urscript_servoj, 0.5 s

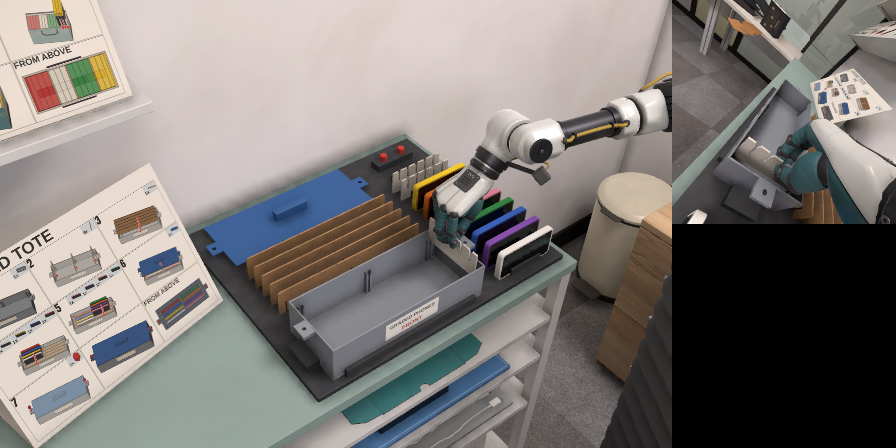R joints -14 56 111 67 -46 -21, 410 -367 117, 12 6 -99, 83 53 13, 0, tips 15 42 123, 23 53 125, 6 53 125, -10 43 56, -22 42 51. Torso joints 435. Base. Camera 692 678 1106, -4 -74 -67, -100 7 -1
servoj([-0.2422, 0.9700, 1.9457, 1.1637, -0.7996, -0.3663])
rq_move(255)
set_thumb([0.015, 0.042, 0.123])
set_index([0.023, 0.053, 0.125])
set_middle([0.006, 0.053, 0.125])
set_ring([-0.010, 0.043, 0.056])
set_little([-0.022, 0.042, 0.051])
set_torso([0.435])
set_base([0.000, 0.000, 0.0000])

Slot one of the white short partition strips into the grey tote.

servoj([-0.2167, 0.8825, 1.8903, 1.1420, -0.8280, -0.4442])
set_thumb([0.020, 0.080, 0.099])
set_index([0.019, 0.033, 0.114])
set_middle([0.005, 0.032, 0.112])
set_ring([-0.011, 0.043, 0.056])
